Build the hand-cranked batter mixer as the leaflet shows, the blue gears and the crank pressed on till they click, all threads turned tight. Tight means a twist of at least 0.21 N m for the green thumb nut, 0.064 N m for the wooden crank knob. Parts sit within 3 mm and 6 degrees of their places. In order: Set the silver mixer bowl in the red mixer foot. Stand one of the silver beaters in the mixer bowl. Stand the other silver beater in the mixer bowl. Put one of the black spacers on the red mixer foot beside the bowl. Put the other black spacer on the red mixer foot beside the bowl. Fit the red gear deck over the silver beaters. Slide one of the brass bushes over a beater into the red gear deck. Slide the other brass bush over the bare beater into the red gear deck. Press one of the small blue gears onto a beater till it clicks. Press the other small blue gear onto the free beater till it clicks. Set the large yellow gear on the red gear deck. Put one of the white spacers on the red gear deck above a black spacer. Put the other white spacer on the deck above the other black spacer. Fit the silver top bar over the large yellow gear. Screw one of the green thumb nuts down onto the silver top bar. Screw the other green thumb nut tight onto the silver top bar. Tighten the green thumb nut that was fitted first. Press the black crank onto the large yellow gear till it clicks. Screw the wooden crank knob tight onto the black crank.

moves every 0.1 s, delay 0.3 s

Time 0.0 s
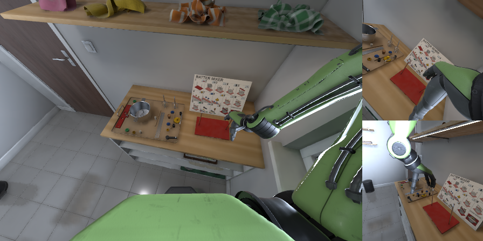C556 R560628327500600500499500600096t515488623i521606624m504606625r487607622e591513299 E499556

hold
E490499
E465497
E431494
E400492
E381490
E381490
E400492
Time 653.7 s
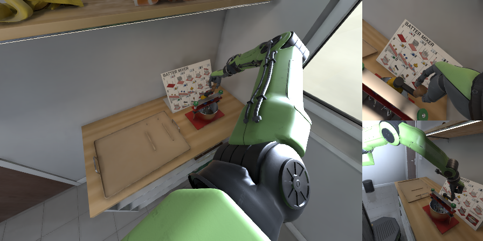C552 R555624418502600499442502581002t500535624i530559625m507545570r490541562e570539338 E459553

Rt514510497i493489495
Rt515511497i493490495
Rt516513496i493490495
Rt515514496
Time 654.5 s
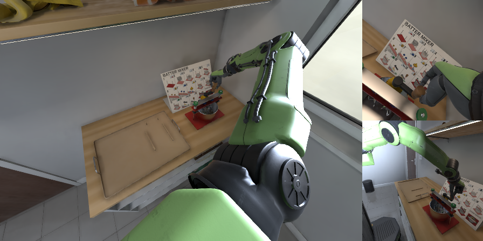C552 R555624418502600499442502581007t507530624i519560624m507545570r490541562e569539338 E459553

Rt501495500i502506500
Rt492499500i507502500
Rt486504500i512497500
Rt485507500i514493500
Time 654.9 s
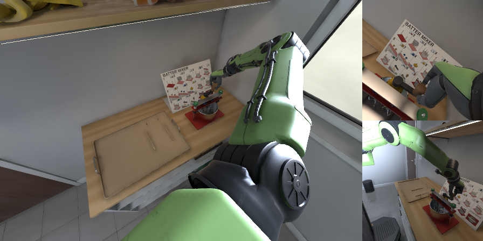C552 R555624418502600499441502581015t514526624i515566625m507545570r490541562e570539338 E459553

Rt491508500i509492500
R500500500t500510500i501490499
Rt509514499i494487497
Rt512515498i492485495
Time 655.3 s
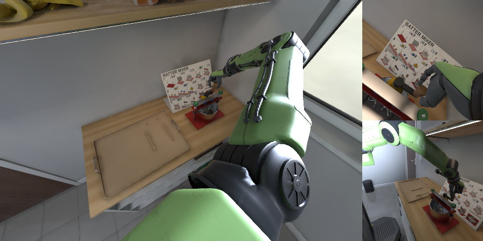C552 R554624418502600499442502581013t501527624i528566625m507545570r490541562e569539338 E459553

Rt513509499i493489496
hold
Rt513509498i493489495
Rt514510497i493489495
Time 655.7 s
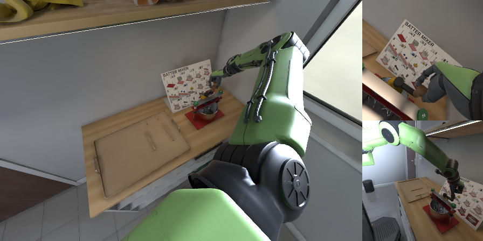C552 R555624418502600499442502581002t500535624i529559625m507545570r490541562e570539338 E459553

Rt515511497i493489495
Rt516512496i494489495
R499500500t515514496i495489495
Rt515515496i496489496
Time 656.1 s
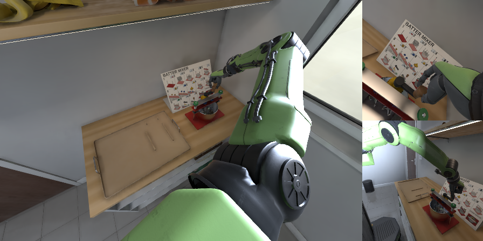C552 R555624418502600499441502581005t501532624i525559625m507545570r490541562e570539338 E459553

hold
Rt507497501i498506501
Rt506493501i499509501
Rt504493501i500509501
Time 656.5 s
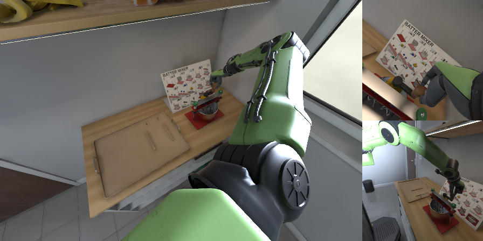C552 R555624418502600500442501581007t508530623i517560624m507545570r490541562e569539338 E459553

Rt497496500i505505500
Rt489501500i511499500
Rt485506500i514494500
Rt487508500i512492500
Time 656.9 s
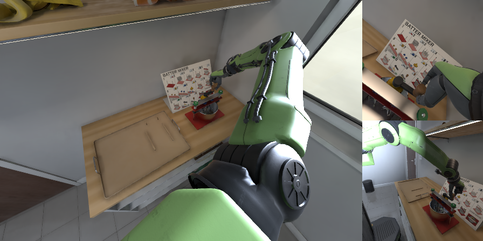C552 R555624418502600499442502581016t514525624i515568625m507545570r490541562e570539338 E459553

Rt496510499i504491499
Rt506513499i496488498
Rt512515498i492485496
Rt513509499i493489496
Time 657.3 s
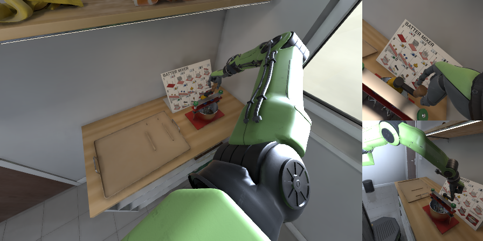C552 R554624418502600499442502581011t499528625i530564625m507545570r490541562e569539338 E459553

Rt513508499
hold
Rt513510498i494490495
Rt514511497i493490495
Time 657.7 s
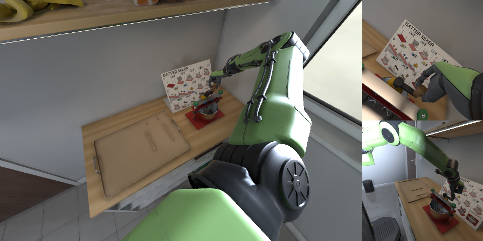C552 R554624418502600499442502581002t501535624i529559625m507545570r490541562e570539338 E459553

Rt515511497i493490495
Ri494489496
Rt515514496i495489496
hold
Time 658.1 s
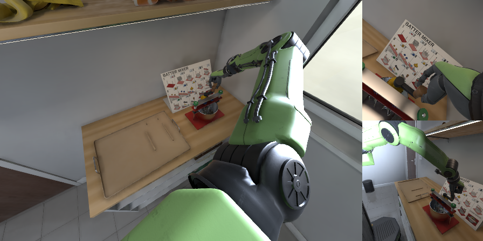C552 R554624418502600499441502581005t501532624i526559625m507545570r490541562e570539338 E459553

Rt506498500i497504500
Rt504495500i499507500
Rt503493500i500508500
Rt499496500i503505500
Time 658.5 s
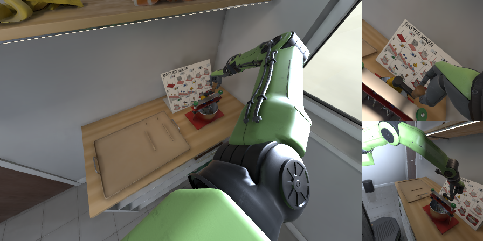C552 R555624418502600500442501581008t507530624i519561625m507545570r490541562e569539338 E459553

Rt493500500i508500500
Rt488505500i511495500
Rt488507500i511493500
Rt494508500i506492500
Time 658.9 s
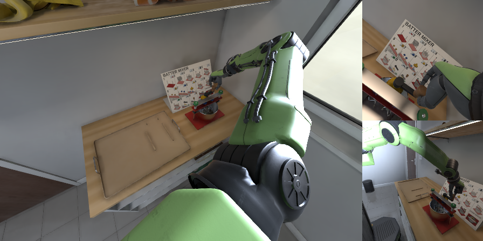C552 R555624418502600499442502581017t510524624i519569625m507545570r490541562e570539338 E459553

Rt503511500i498490499
Rt511514499i493486497
Rt512514498i492486495
Rt513509499i494489496
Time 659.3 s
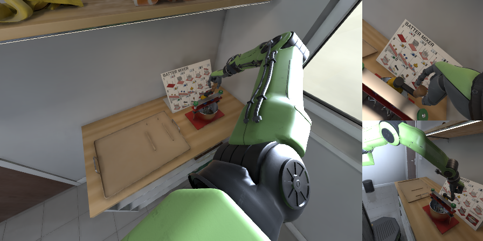C552 R554624418502600499442502581008t497530624i531562625m507545570r490541562e570539338 E459553

hold
Ri494489496
Rt512509499
Rt513510499
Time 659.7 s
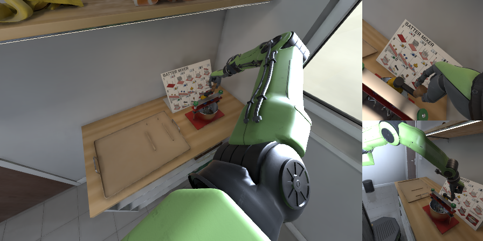C552 R554624418502600499442502581002t500535624i529559625m507545570r490541562e570539338 E459553

Rt513510498i494490495
Rt514510498
Rt514511498
Ri497490496
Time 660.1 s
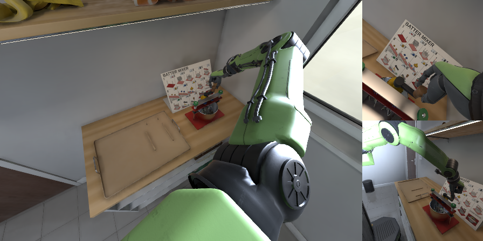C552 R554624418502600499441502581004t501533624i527559625m507545570r490541562e570539338 E459553

Rt501499500i502503500
Rt499497500i504506501
Rt498497500i504505500
Rt497499500i504502500
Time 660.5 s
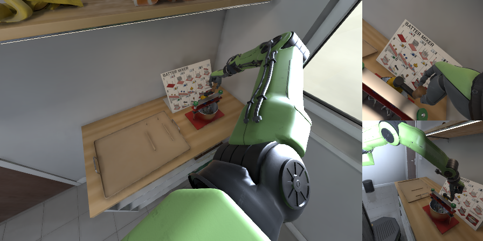C552 R555624418502600499441502581007t503530624i524560625m507545570r490541562e569539338 E459553

Rt496502500i504498500
Rt496504500i504496500
Rt497505500i502496500
Rt502507500i498493499
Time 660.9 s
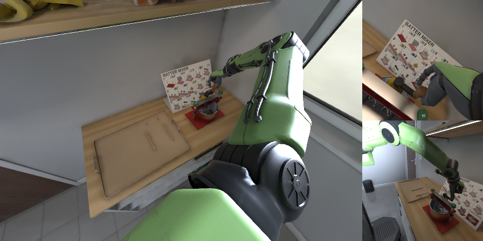C552 R555624418502600499442502581012t500528624i529565625m507545570r490541562e570539338 E459553

Rt509511499i494489497
Rt513514498i492486495
Rt514508500i494490497
Rt512507500
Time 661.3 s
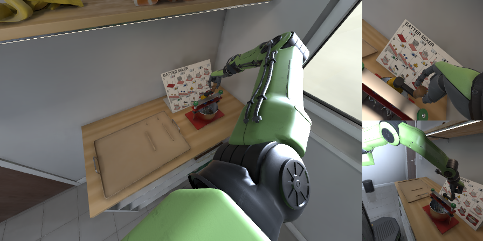C552 R554624418502600499442502581003t498534624i530559625m507545570r490541562e570539338 E459553

hold
hold
Rt511508499
hold
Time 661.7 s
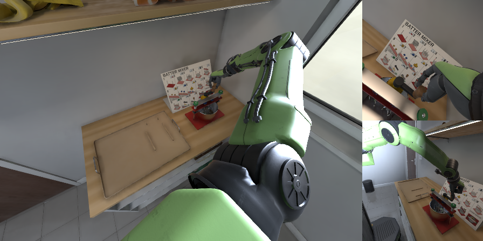C552 R555624418502600499442502581001t502535624i528558625m507545570r490541562e570539338 E459553

hold
Ri495491496
hold
Rt508512498i496490496
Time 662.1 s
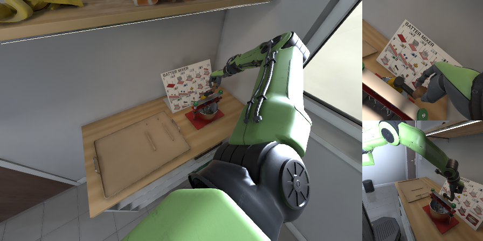C552 R555624418502600499442502581002t502534624i528557625m507545570r490541562e570539338 E459553

Rt502506499i500496498
Rt496499499i504503500
Rt496496500i504505501
Rt500493500i500507501
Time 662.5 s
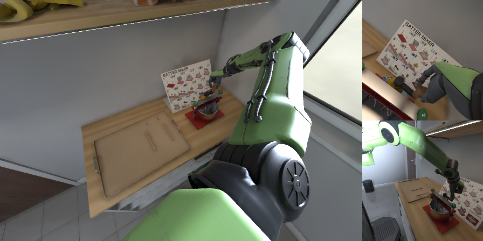C552 R555624418502600499441502581003t502533624i527557625m507545570r490541562e570539338 E459553

Rt507492500i492508500
Rt513493500i487507500
Rt513495500i487505500
Rt500501500i501500500m500500501
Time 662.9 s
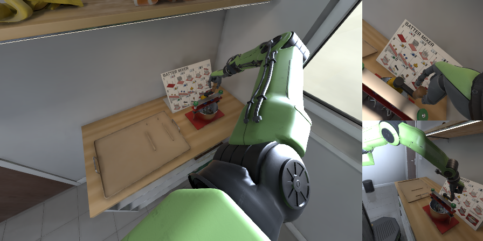C552 R554624418502600499442502581010t500529624i530563625m507545570r490541562e570539338 E459553

Rt504499500i497501500m499499504r500499503
Ri497501500m499499504r500499504
Ri496502500
R500499499502496499500i498501500
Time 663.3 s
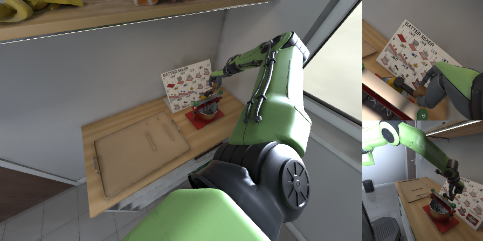C552 R555624418502600499442502581017t510525624i520569625m507545570r490541562e570539338 E459553

R499499498504493498500t501500500m500500501
R499500498504490496500
R499500498504489495500
R499500498504489495500
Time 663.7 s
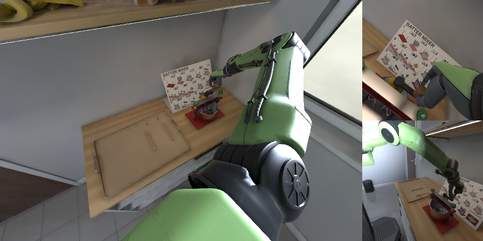C552 R555624418503600501439501579019t514523624i516570625m506544574r490540566e570539338 E459553

R499499499504491496500
R499499499503495498500
hold
R500500499
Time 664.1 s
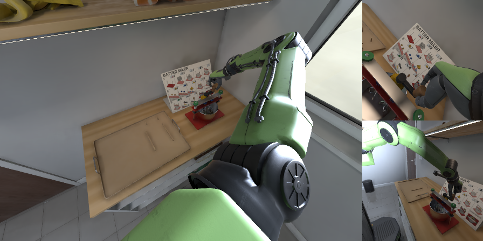C552 R554624417508599508428501569018t515523624i515570625m506544574r490540566e571539337 E459553

Rt500503500i500496500
Rt500504500i500495500
Rt500504500i500495500
Rt500504500i500495500
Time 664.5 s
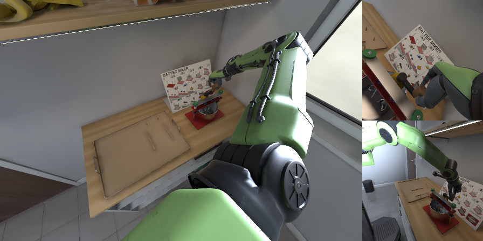C552 R554624417509599510426500567018t515524624i515570625m506544574r490540566e571539337 E459553

Ri500496499
Rt501511497i501488496m500500498r500500498
Rt502518494i503481493m500500497r500500497
Rt502521493i503480493m500500497
R500499500500501500500t502521493m500500497r500500497
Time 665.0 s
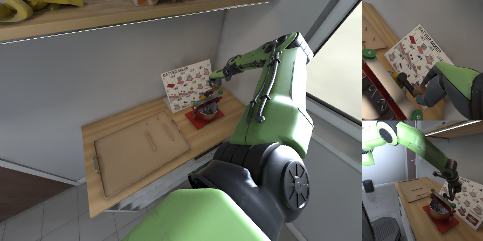C552 R554624417509599510426500567013t515527624i515566626m506544574r490540566e571539337 E459553

R500499500498504501500m500500497r500500497
R500499500496508503500m500500497
R501499501496511504500m500500497r500500497
R501500501496512505500
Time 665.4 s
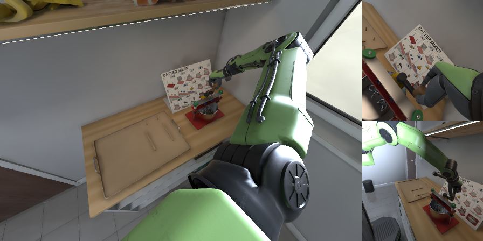C552 R554624417509599510426500568011t515528624i515564625m506544571r490540563e571539337 E459553

R501499501496512506500m500500497r500501497
R501499501496512506500
R501499502496512506500t505521494m500500497r500501498
R501500502496512506500
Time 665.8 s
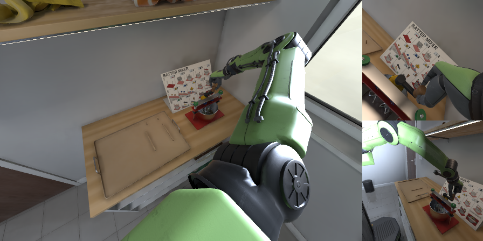C552 R554625417504600503436500577011t513528624i515564625m506544567r490540559e571539337 E459553

R501499502497511506500t508521494m500501498r500501499
R502499502497510506500
R501500502498509505500
R501500502498507504500
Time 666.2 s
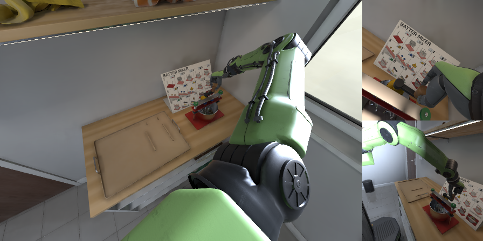C552 R554625417496600497449501586011t510528624i516564625m506544564r490541557e571539337 E459553

R500500500499504502500
R499500500500502501500t510522493r500501500
hold
hold
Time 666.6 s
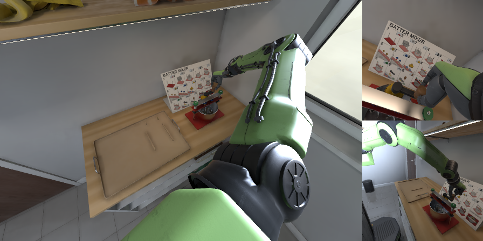C552 R555624418488599494460500592012t510527624i516563625m506545563r490542556e571540337 E459553

Rt509516496i502487496
Rt503505499i501495499
Rt500499500i500501500
Rt500498500i500502500
Rt500497500i499503500
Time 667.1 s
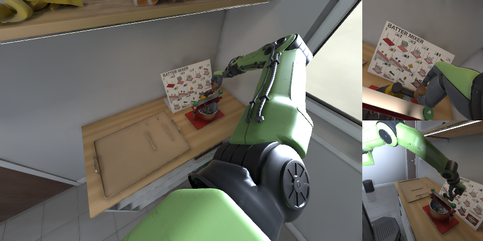C552 R555624418487599494461500592012t511527624i516564625m506545563r490543556e572540337 E459553

Rt501497500i500504500
Ri500503500
Rt502498500m500499504r500498503
Rt503499500i500502500m500498507r500498506
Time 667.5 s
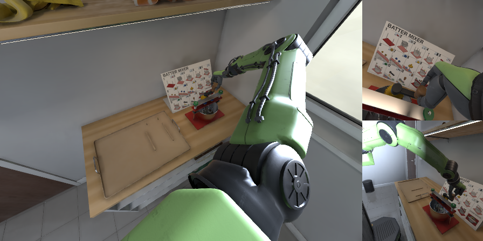C552 R555624418487599495461500592017t510524624i515566625m506545563r490543556e572540337 E459553

Rm500498508r500497507
Rt502500500i499502500m500500506r500499506
Rt502500501m500501504r500500504
Rm500500502
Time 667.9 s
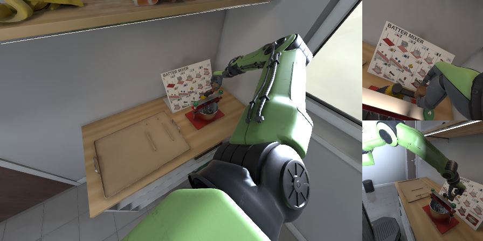C552 R555624418487599495461500592019t513522624i516570625m506543568r490541560e572540337 E459553

R500498500m500500502
R500493500500496500500r500500501
R500485500500492500500t500496500i500505501
R498475499499488502500t500487500i500513501
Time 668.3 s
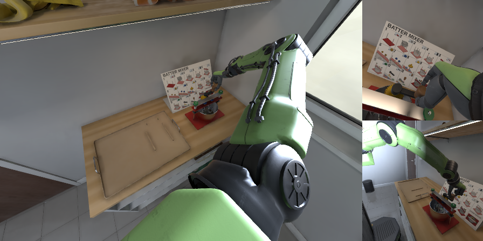C552 R555624418487599494461500592020t515522625i515571625m506543573r490540565e572540337 E459553

R496468496499487505500t500483500i500517500
R494465490497486508500
R494467484495486509500
R493470479493485509500
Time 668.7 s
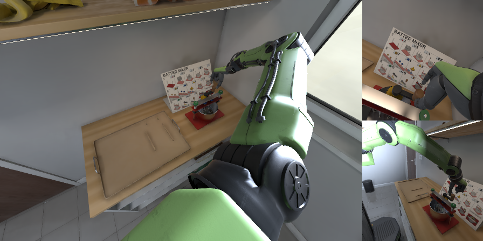C552 R554617417486599492450500587032t515514625i515580626m506543574r490540566e572539337 E459553

R492474476493485509500
R492477474492485509500
R493478472492485508500
R494480471492485508500
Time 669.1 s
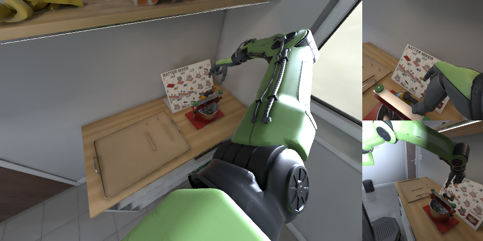C552 R551604411477596482434498575047t515504625i515589625m506543574r490540566e573537335 E459553

R495482472493486508500
R496484474493488507500
R497486477493489506500
R498489480494491505500
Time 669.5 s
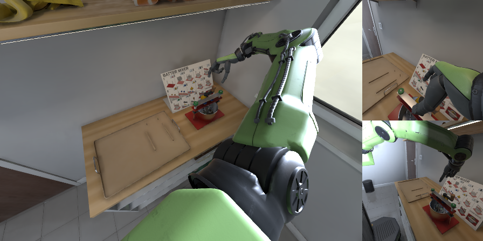C552 R548595399472590467420497560047t515504625i515589625m506543574r490540566e575536334 E459553

R500491483495493505500
R501494486495495504500
R501495490496497503500
R500497494
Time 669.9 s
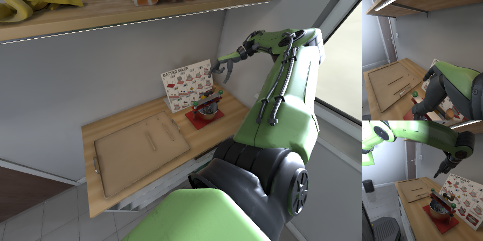C552 R547590390470584455413495548047t515504625i515589625m506543574r490540566e576535334 E459553

hold
hold
hold
hold
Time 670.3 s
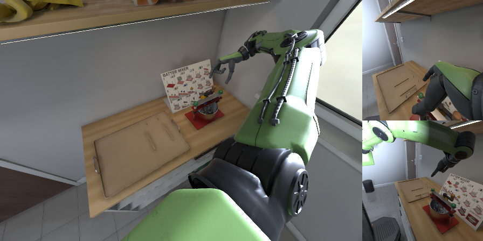C552 R548588386469581450411493545047t515504625i515589625m506543574r490540566e576536333 E459553

hold
hold
hold
hold
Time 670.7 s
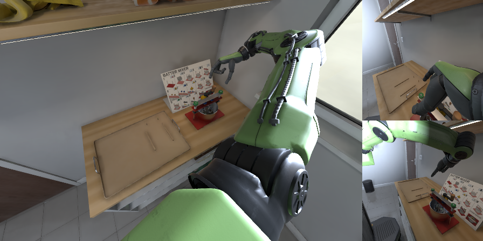C552 R548588386469581450411493545047t515504625i515589625m506543574r490540566e576536333 E459553

hold
R500500499500500500500
